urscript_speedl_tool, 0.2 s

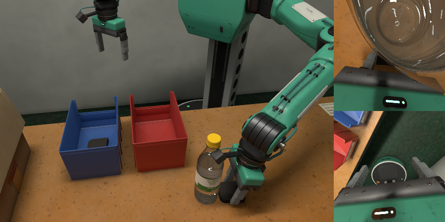R -194 389 842, 0 100 0, -81 0 59, 110. L 171 587 411, -18 98 0, -7 -1 100, 56. Camera 607, 0 61 79, 100 1 0

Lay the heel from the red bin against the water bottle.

speedl(in_tool([0.000, 0.000, 0.000, 0.00, 0.00, 0.00]), a=5) # right
rq_move(0) # right
speedl(in_tool([0.001, 0.002, 0.000, -0.01, -0.01, 0.02]), a=5) # left
rq_move(179) # left
